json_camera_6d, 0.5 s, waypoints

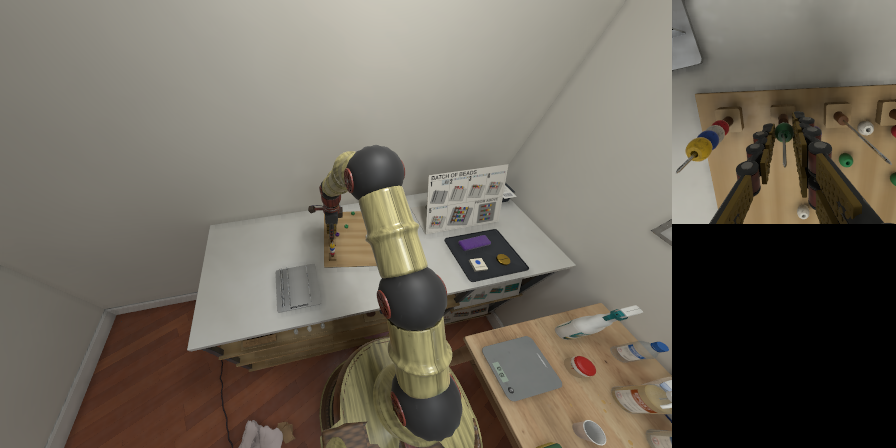R -20 44 1044, -1 63 78, -3 -78 63, 20. Base. Head -11 51. Camera 1746, 0 -63 -78
{"arm": {"position": [-0.020, 0.044, 1.044], "rotation": [-0.999, 0.023, -0.025, -0.034, -0.777, 0.629], "gripper": 0.020}, "base": [0.000, 0.000, 0.000], "head": [-0.191, 0.882]}

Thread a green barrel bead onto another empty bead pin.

{"arm": {"position": [-0.020, 0.058, 1.060], "rotation": [-1.000, 0.018, -0.024, -0.029, -0.778, 0.628], "gripper": 0.036}, "base": [0.001, 0.000, 0.000], "head": [-0.190, 0.882]}
